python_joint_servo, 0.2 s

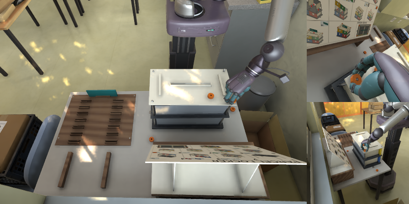R joints -86 72 -53 108 30 35 86, 415 188 255, -1 1 -100, 51 -86 -1, 19, tips 17 30 124, 24 63 125, 6 64 125, -10 40 59, -21 39 54. Torso joints 929. Base. Camera 887 -116 917, -57 -7 -82, -3 100 -6
arm.servo_j([-1.499, 1.250, -0.925, 1.882, 0.531, 0.604, 1.493])
arm.gripper.move(0.019)
arm.move_thumb(0.017, 0.030, 0.124)
arm.move_index(0.024, 0.063, 0.125)
arm.move_middle(0.006, 0.064, 0.125)
arm.move_ring(-0.010, 0.040, 0.059)
arm.move_little(-0.021, 0.039, 0.054)
torso.move(0.929)
base.move(0.000, 0.000, 0.000)

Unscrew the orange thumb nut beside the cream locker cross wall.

arm.servo_j([-1.391, 1.077, -0.739, 2.106, 0.362, -0.006, 1.072])
arm.gripper.move(0.004)
arm.move_thumb(0.016, 0.048, 0.118)
arm.move_index(0.022, 0.055, 0.122)
arm.move_middle(0.006, 0.056, 0.122)
arm.move_ring(-0.010, 0.040, 0.058)
arm.move_little(-0.021, 0.040, 0.053)
